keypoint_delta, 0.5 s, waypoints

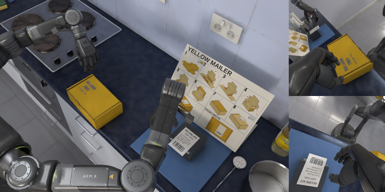R 104 934 548, 39 89 22, -76 45 -46, 39, tips 15 20 125, 21 74 125, 4 74 125, -12 75 121, -28 77 109. L -272 945 893, -13 98 -12, -63 1 78, 31, tips 15 -24 124, 21 -70 125, 4 -70 125, -12 -71 122, -27 -73 109. Base. Camera 1108, 1 80 61, 100 -1 0

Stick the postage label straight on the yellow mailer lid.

R530534431488477551516487542t500500500m500500500r500500500l500500500 L501500497497499505503500498t500500500i500500500m500501500r500500500l500500500 B500500500
